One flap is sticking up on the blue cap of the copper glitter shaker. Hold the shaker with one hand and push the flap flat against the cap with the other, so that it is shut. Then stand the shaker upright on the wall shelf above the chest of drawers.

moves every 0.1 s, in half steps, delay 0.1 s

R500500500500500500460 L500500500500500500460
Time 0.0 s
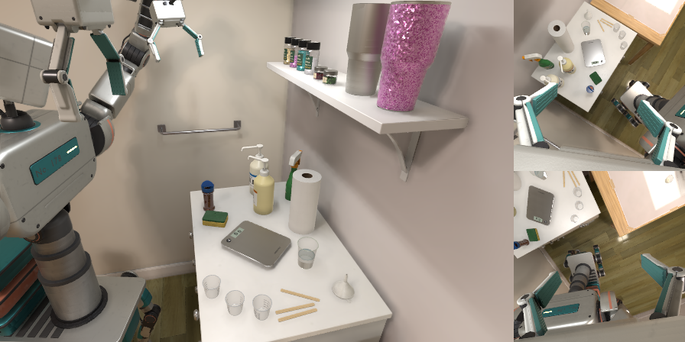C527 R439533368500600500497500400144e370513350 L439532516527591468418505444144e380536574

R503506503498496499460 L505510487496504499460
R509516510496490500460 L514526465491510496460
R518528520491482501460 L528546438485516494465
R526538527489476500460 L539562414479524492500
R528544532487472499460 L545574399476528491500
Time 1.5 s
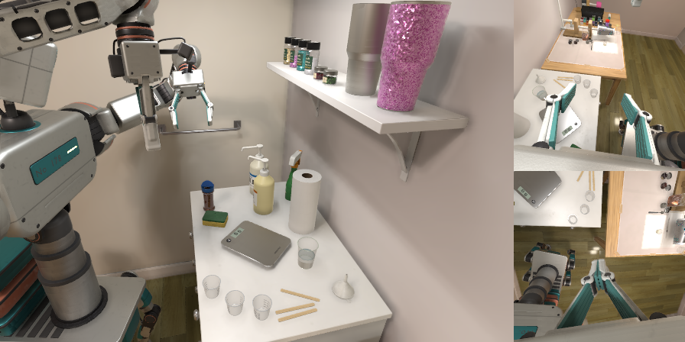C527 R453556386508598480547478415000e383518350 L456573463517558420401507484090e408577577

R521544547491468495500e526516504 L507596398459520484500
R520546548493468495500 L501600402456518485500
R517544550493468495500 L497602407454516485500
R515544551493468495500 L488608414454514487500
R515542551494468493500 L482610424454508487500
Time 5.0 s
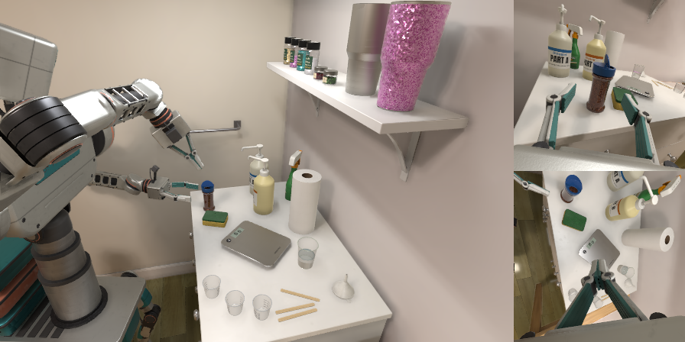C527 R458606463546587519579450535000e414543368 L436670520599505485485500401090e290660552

R500500500
L503500499
L519504495
L538506491
L561510487
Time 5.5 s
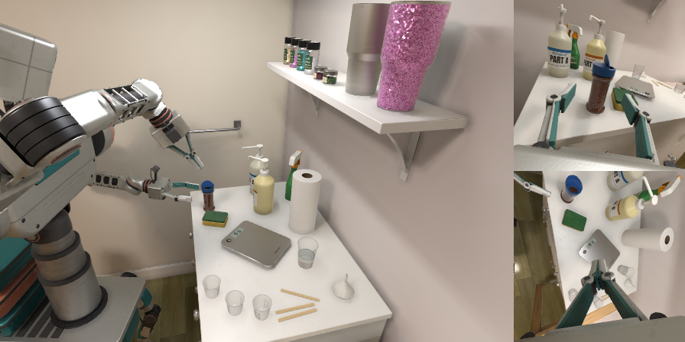C527 R457606463546587519579450535000e415544368 L438670520599505485485500401090e291661553

L572510485
L570508486
L559506491
L543504495
L531502497
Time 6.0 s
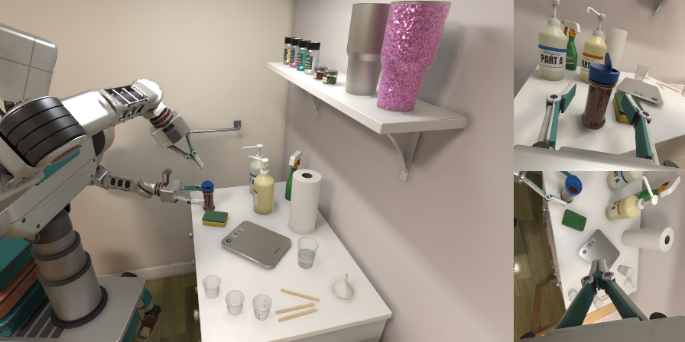C527 R458606463546587519579450535000e414543368 L451671517599505485485500401090e307669558

L518500498
hold
L503500499
hold
hold
L500500500500500500460
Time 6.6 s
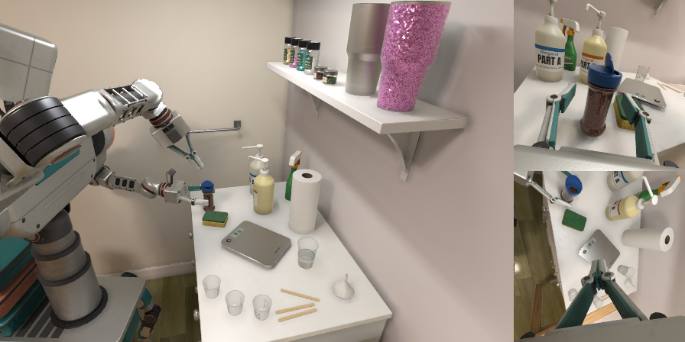C527 R457606463546587519579450535000e414544368 L455672517599505485485500401090e313670560

L500500500500500500460
L500500500500500500460
L500500500500500500460
L500500500500500500460
L500500500500500500490
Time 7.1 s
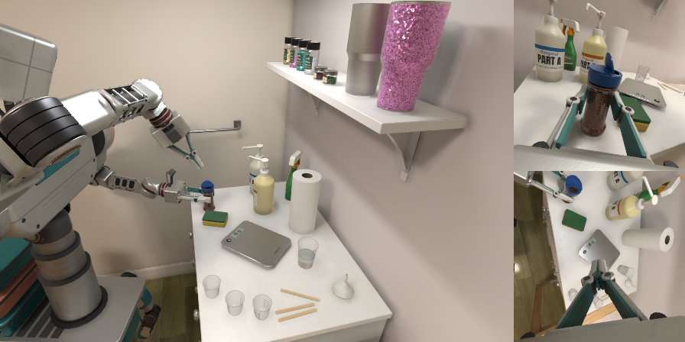C527 R458606463546587519579450535000e414544368 L455672517599505485485500401044e313670560

L500500500500500500490
L500500500500500500490
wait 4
R500494500 L500494500
R500480500501500498500e499488497 L500480500e506478513
R498462499e500474496 L500460500e510456523
R498444499e501464496 L500442500e515436534
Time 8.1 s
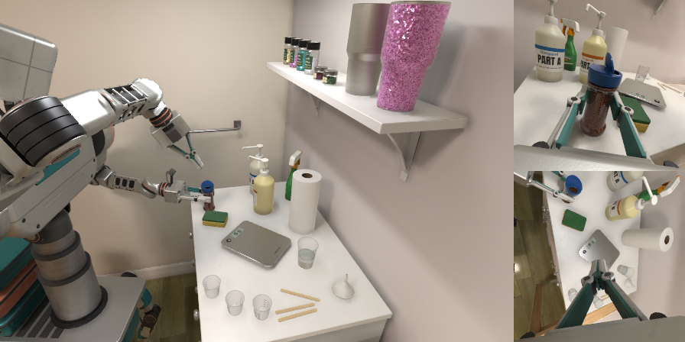C527 R458605463546587519579450535000e414543367 L455671517599505485485500401042e313669561

R498436499e501460498 L498436499500500500500e519428539
R502440501e503460499 L500440500e519430535
R504448501e504460500 L500446500e513434527
R502452501e507462498 L500450500e510438519
R500452500e507462498 L500450500e509438516
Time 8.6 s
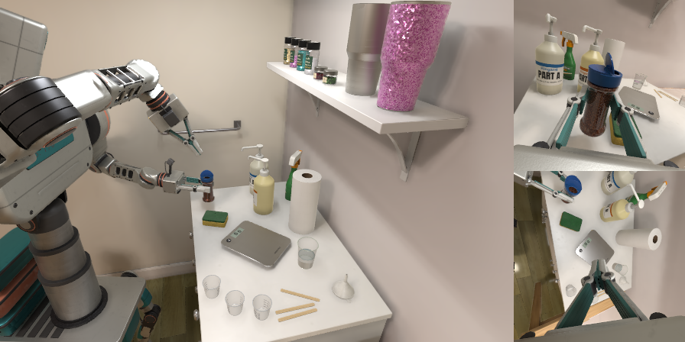C527 R458593463547586520579450535000e415535367 L455658517599505485485500401042e316655568

R500456500e510464497 L500456500e508440514
R501468498499500502500e512474496 L500468500e505448508
Re511490498 L500482500
hold
hold
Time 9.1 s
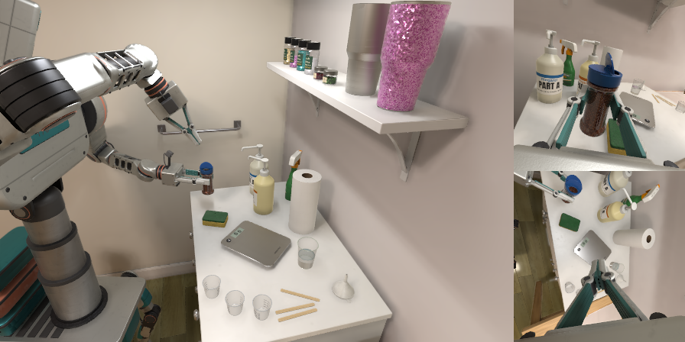C527 R458584463546587520579450535000e417528367 L455650517599505485485500401042e318643570

hold
hold
R500498500
L503494493
L510484474
L518468447
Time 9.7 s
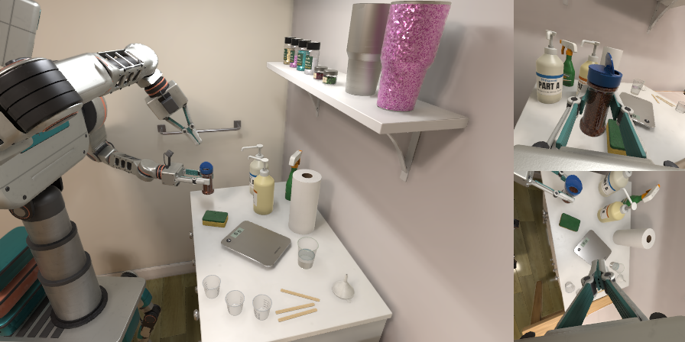C527 R458584463546587520579450535000e417528367 L455649516599505485485500401042e318643570

L528452423
L534440406
L537436398
L538434395
L538434395
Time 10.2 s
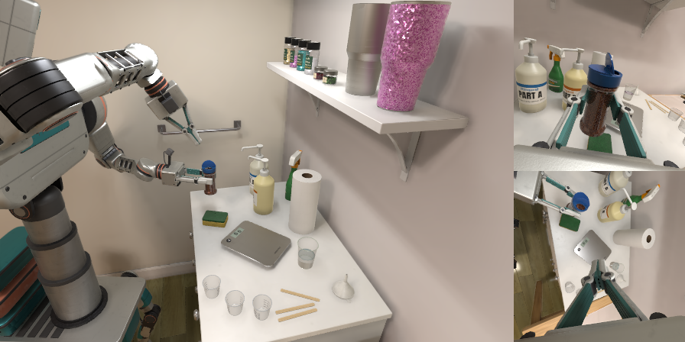C527 R458584463546587519579450535000e417528367 L460640501599505486486500401042e333651565

L538434395
L538434395
L538436397
L535440404
L530448415
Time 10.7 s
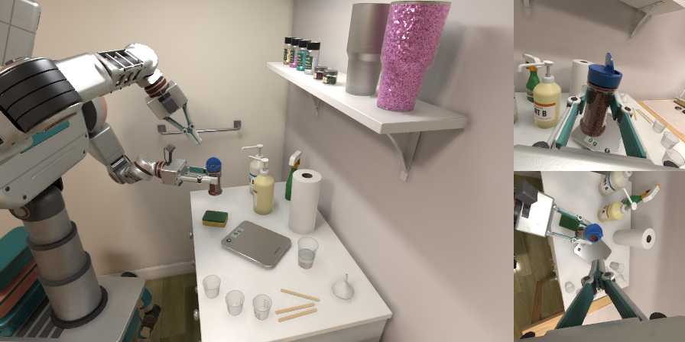C527 R458584463546587519579450535000e417528367 L469626478599505486486500401042e354660545

L523458434
L516470453
L508482473
hold
hold
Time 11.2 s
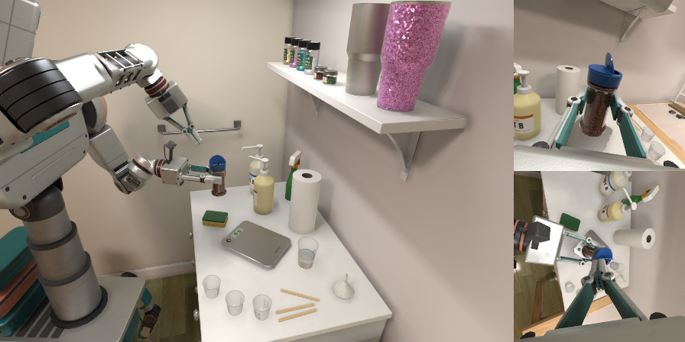C527 R458584463546587519579450535000e417528367 L473618464599505486486500401042e366661529

hold
hold
hold
R524512516504500501500
R548524531507500503500
R565536542509500504500
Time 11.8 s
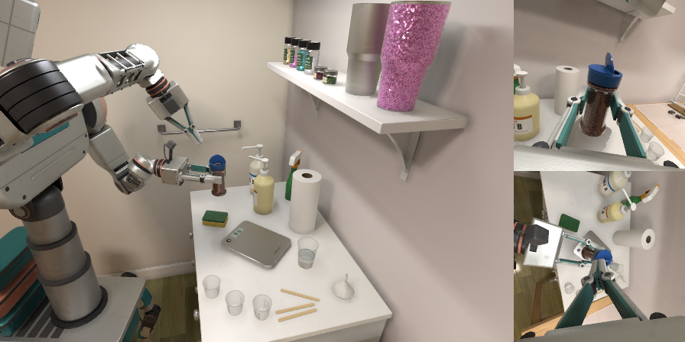C527 R459585464545587520580450534000e417529367 L473617464599505485485500401042e366661529

R565538542510502502500
R556538532508502501500 L500500500
R546538520506500500500
R534540507
R524536494
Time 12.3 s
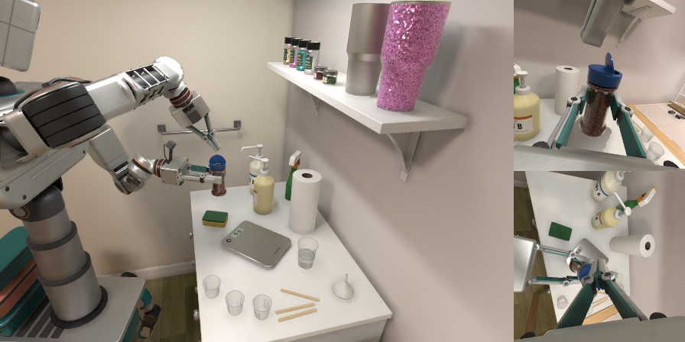C527 R472593471544586525581450531000e422538373 L473617464599505485485500401042e366661529

R511520476
R504502463
R501496453
R500500451
R501506453
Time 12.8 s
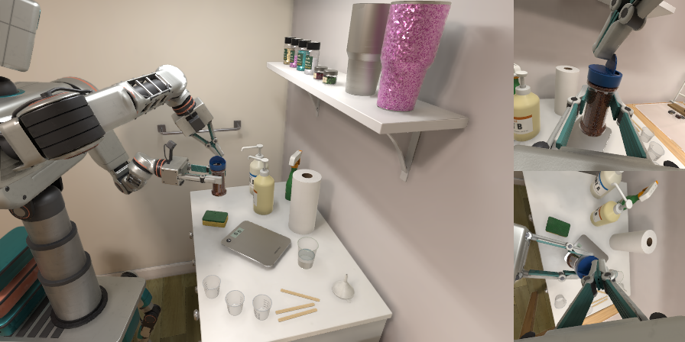C527 R474597465544586526581450531000e423541368 L473617464599505485485500401042e366661529

R501512460
R500518472
R501524487
R500526496
R500526500
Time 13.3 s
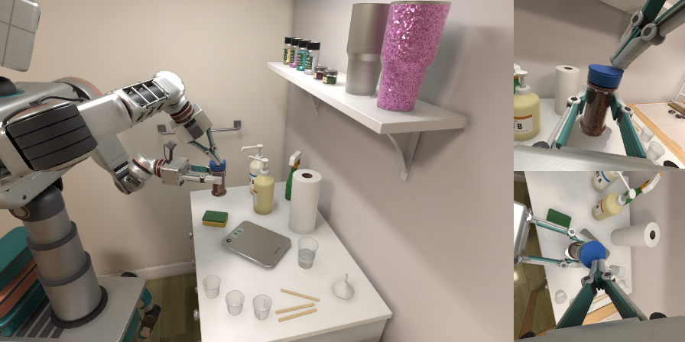C527 R474600459544586526581449531000e423543360 L473618464599506485485501401042e366661529

R500524500 L500494500498500499500
R500524500
R498522499
hold
hold
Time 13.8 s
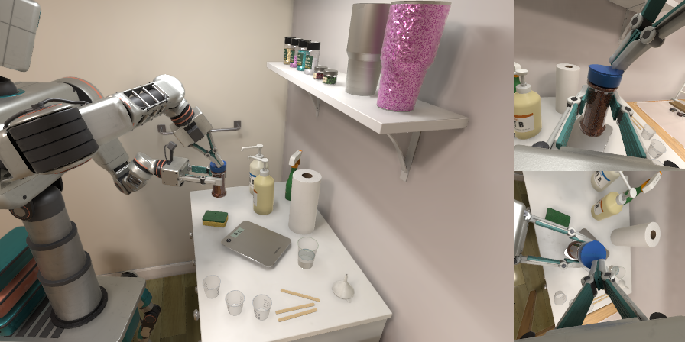C527 R474601459545585526580449531000e424544360 L474619464599507486485501401042e366661529

hold
hold
R498528499
R498534499
R498540499
R497542501
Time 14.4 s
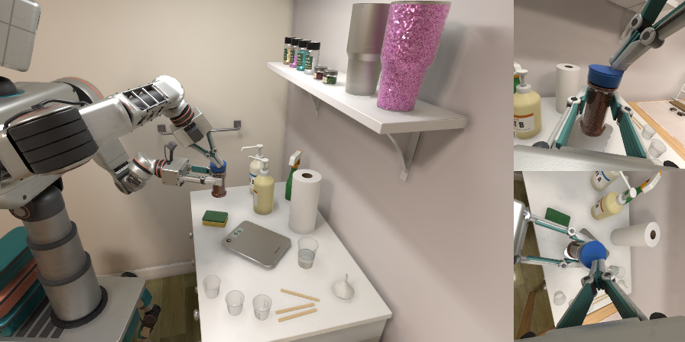C527 R474601458545585526580448531000e424544360 L474619464599507486485502401042e366661529

R497540501
hold
hold
hold
R495538502
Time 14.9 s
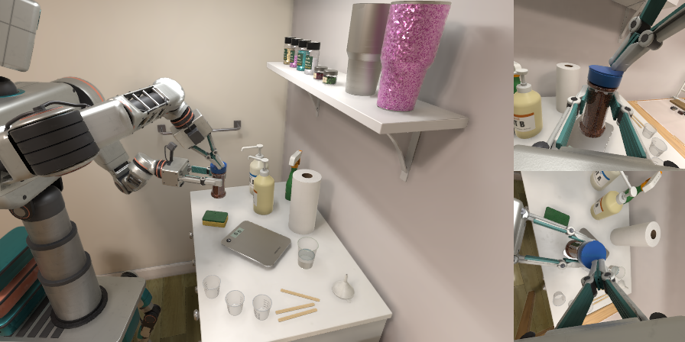C527 R475603458546585526580448531000e424545360 L473619464599508485485502401042e366661529

R495544502
R496548500
R494550500
R494548500
hold
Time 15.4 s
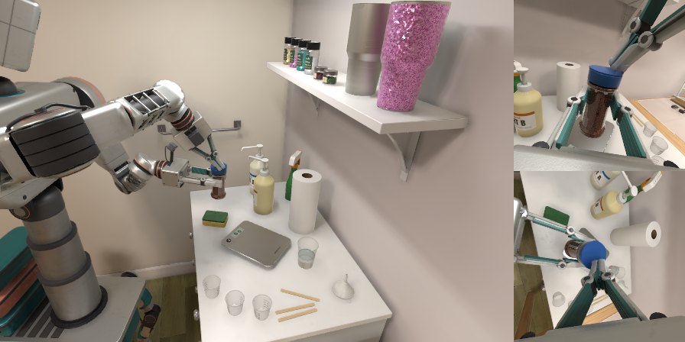C527 R475604458546585526579447531000e424545359 L473621464599509486485503401042e366661529

hold
hold
R493520502
R493492502
R489450502
R482420497
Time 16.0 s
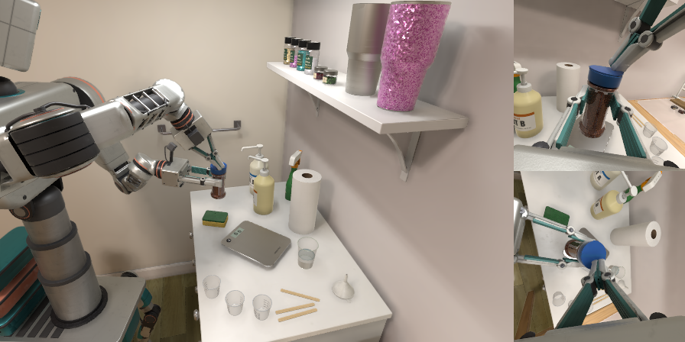C527 R475602458546585526580448531000e424545360 L473619464599507485485503401042e366661529

R451414483e473442481
R422420468
R408446460
R416464461
R447482475
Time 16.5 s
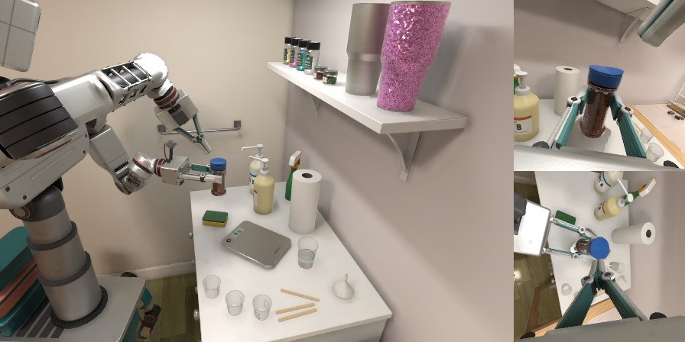C527 R463587454544586526580449531000e419534355 L473617464599505485485500401041e366661529

hold
hold
hold
hold
R520506510
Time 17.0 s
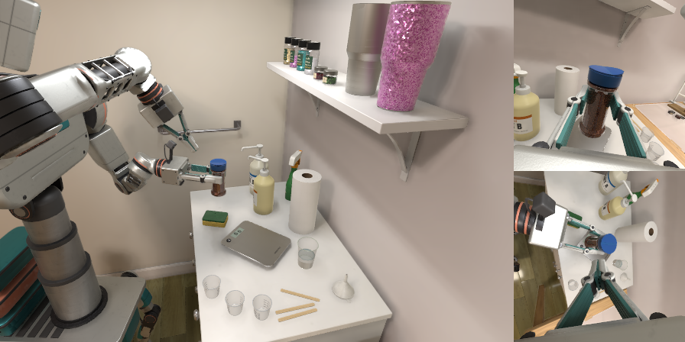C527 R457585451544586526581450531000e417532351 L473617464599505485485500401041e366662529

R540512520
R566524530
R577530534
R570542531
R553546525
